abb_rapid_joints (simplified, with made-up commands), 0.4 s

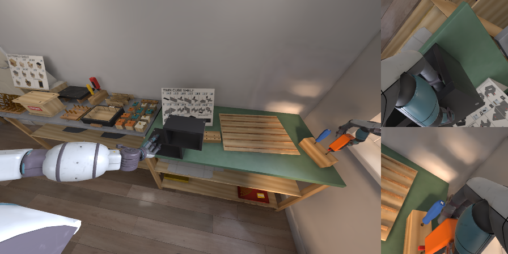R joints 50 72 -41 71 77 -44 -1, 714 -739 219, 8 -1 -100, 99 -10 8, 32, tips -1 30 150, 32 77 153, 8 88 155. L joints 61 71 -95 122 -9 -40 -91, 601 305 134, 97 -24 0, 0 0 100, 10, tips 21 -35 154, 30 -65 153, 6 -66 153. Torso joints 554. Base. Camera 128 13 756, 70 12 -71, 17 -99 0
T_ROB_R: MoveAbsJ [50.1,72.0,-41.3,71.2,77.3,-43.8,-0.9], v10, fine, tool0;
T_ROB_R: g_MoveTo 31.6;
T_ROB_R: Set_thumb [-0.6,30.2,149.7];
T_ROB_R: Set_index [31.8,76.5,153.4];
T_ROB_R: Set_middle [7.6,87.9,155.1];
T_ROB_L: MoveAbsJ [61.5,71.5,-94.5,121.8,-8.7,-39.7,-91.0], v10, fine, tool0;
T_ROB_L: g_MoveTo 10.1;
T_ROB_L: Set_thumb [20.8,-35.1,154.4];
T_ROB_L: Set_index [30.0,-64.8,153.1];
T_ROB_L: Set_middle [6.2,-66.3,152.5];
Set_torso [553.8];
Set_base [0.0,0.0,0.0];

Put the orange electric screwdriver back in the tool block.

T_ROB_R: MoveAbsJ [49.1,71.5,-41.4,70.7,77.1,-42.4,-1.0], v40, fine, tool0;
T_ROB_R: g_MoveTo 16.7;
T_ROB_R: Set_thumb [13.2,68.1,138.7];
T_ROB_R: Set_index [30.1,57.9,146.3];
T_ROB_R: Set_middle [7.3,70.8,149.2];
T_ROB_L: MoveAbsJ [61.5,71.4,-94.6,121.8,-8.6,-39.8,-91.2], v10, fine, tool0;
T_ROB_L: g_MoveTo 0.0;
T_ROB_L: Set_thumb [20.5,-53.7,149.5];
T_ROB_L: Set_index [29.3,-54.0,148.5];
T_ROB_L: Set_middle [6.4,-63.8,151.3];
